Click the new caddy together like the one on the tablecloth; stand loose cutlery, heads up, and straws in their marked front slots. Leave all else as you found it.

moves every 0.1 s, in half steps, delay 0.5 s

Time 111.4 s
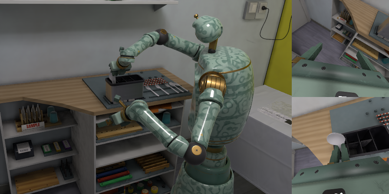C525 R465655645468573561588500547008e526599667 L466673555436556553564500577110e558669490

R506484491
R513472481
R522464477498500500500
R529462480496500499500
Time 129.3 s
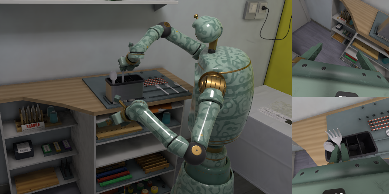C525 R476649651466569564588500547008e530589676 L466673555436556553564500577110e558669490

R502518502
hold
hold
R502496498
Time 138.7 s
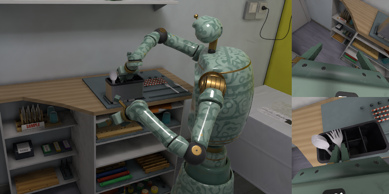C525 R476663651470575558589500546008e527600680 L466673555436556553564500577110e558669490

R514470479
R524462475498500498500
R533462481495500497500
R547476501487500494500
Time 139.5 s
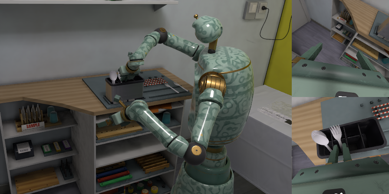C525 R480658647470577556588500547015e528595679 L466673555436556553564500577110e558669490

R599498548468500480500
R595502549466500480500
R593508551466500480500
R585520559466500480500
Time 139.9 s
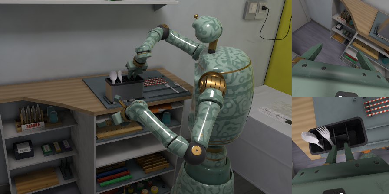C525 R494655652477588542588501547024e534595699 L466673555436556553564500577110e558669490

R575530563468502480500
R568540568468502480500
R565546571466500480500
R564548569466500482500
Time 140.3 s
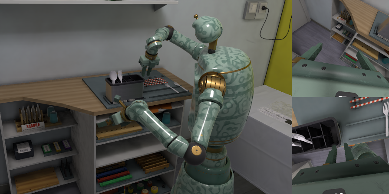C525 R512655661487597521588501547024e544601717 L466673555436556553564500577110e558669490

R564546567468500482500
R565544565468500482500
R565544563468500482500
R563542561468498482500
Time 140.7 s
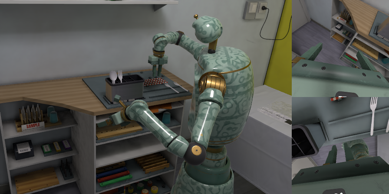C525 R531662677503600493588500547024e574617741 L466673555436556553564500577110e558669490

R559538554470498483500
R544528540479500488500
R529518525488500492500
R514510511
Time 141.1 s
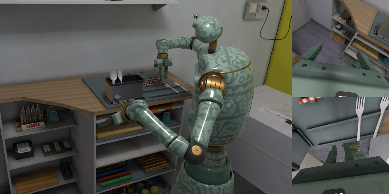C525 R545672691516593468588501547024e601623746 L466673555436556553564500577110e558669490

R505502503498500498500
hold
R500500500
hold
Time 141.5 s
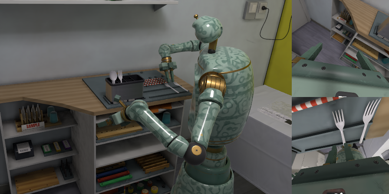C525 R556680702526583450588500547024e612623745 L466672555436556553564500577110e558669490

hold
hold
hold
R502510500500500498500
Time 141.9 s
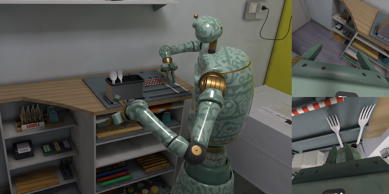C525 R557681703527581449588500547024e612623745 L466672555436556553564500577110e558669490

R502524498
R502532498500500498500
R502534498
R500530500
R500524500
R502514500
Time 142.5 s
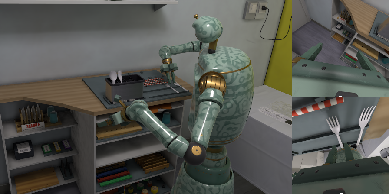C525 R557682703528581449588500547024e612623745 L466672555436556553564500577110e558669490

hold
hold
R500498500500500500482
hold
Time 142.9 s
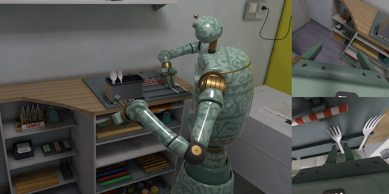C525 R557690702528581448588499547024e609624745 L466672555436556553564500577110e558669490

hold
R500500500
R500496500
R500482500507500503500
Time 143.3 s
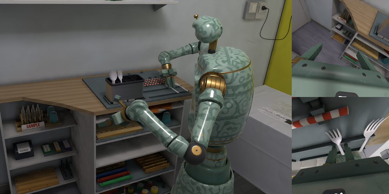C525 R557691702528581448588499547020e609625745 L466672555436556553564500577110e558669490

R500464498513500506500
R490450492518500509500
R475442485523498512500
R452438475527498515500
R438436465530500517500
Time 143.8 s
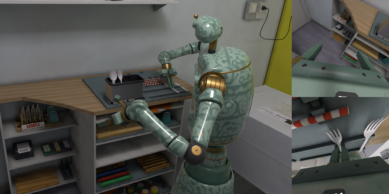C525 R557690702528581449588499547008e610624745 L466673555436556553564500577110e558669490

R434434462532500518500
R431432460532500518500e399476495
R433432458532500518500e391464484
R435432458532500518500e391454474
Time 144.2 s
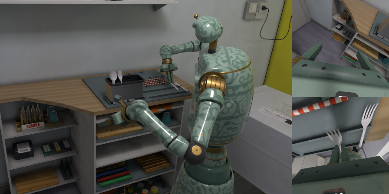C525 R553679700522590463588499547008e607623746 L466672555436556553564500577110e558669490

R434432456532500518500e389452462
R434430456532500518500e395440451
R436430453532500518500
R436432451532500518500
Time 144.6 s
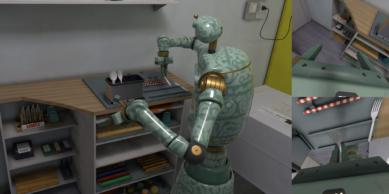C525 R538664692509599486588499547008e585618744 L466672555436556553564500577110e558669490

R431440448532500518500
R425452447532500518500
R418470447532500518500
R414484443532500516500
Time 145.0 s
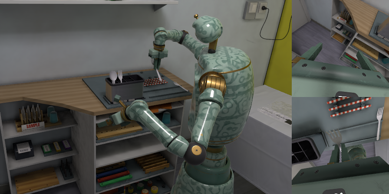C525 R525651683497600508588499547008e568609737 L466673555436556553564500577110e558669490

R411492442532498516500e449458386
R411494442530498519500
R414492445530498517500
R421492450527498515500e474486387
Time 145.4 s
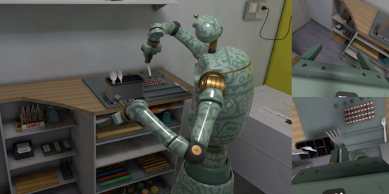C525 R507637670482592535589500546008e547589713 L466673555436556553564500577110e558669490

R441496460521498512500e485492409
R461498475512498508500e490504447
R480500490505498505500
hold
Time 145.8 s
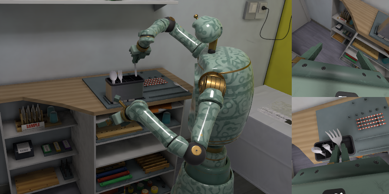C525 R488635658472578556589499546008e537582687 L466673555436556553564500577110e558669490

hold
hold
hold
hold
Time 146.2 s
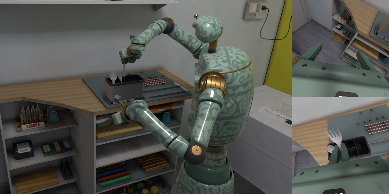C525 R476634650466567566589499546008e534582673 L466673555436556553564500577110e558669490

hold
R502516502
R504536501498500498500
R504554501495500497500
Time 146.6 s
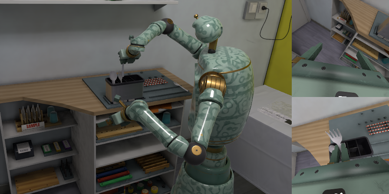C525 R476634650465567566588500547008e534582673 L466673555436556553564500577110e558669490

R504566501495500497500
R503570504493500497500
R501566504491500496500
R501562504489500494500
R499558504489500494500
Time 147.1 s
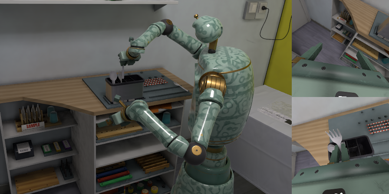C525 R476639650466568565588500547008e532586675 L466673555436556553564500577110e558669490

R498548502489500494500e490540520
R500536502491500496507e490534514
R502520502
R502504500
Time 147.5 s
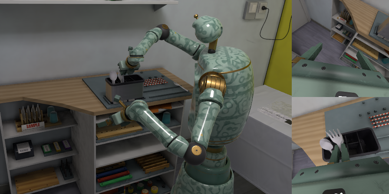C525 R476655651468572561588500547008e528595678 L466673555436556553564500577110e558669490

R504484491
R513472481
R520464476
R528462478498500498500
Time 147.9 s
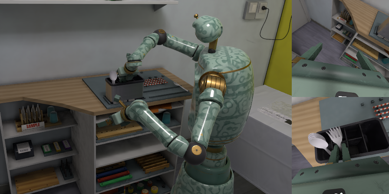C525 R476665651471578556588499547015e527601681 L466673555436556553564500577110e558669490

R540472496491500496500
R552486516484500493500
R571496531479500488500
R585498541475500485509e529512598
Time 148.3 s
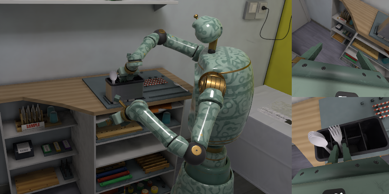C525 R478661649471578556588500547015e528598679 L466672555436556553564500577110e558669490

R592498545473500485500e539520607
R593498547473500485500e547526607
R593498549472500483500e555530604
R593502549472500483500e566534599
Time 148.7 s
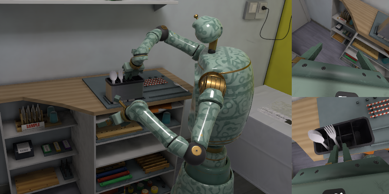C525 R488656649474583549588500547015e531594690 L466673555436556553564500577110e558669490

R586510555472500483500e576546597
R579516562472500483500
R571526570474500483500
R565532573475500485500
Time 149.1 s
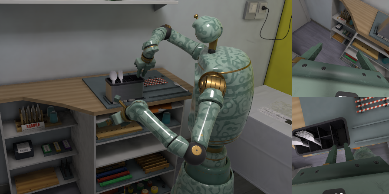C525 R505655657482593533588500548024e538598708 L466673555436556553564500577110e558669490

R563536573475500485500
R563536571475500485500
R564534569475500485500
R566534567475500485500
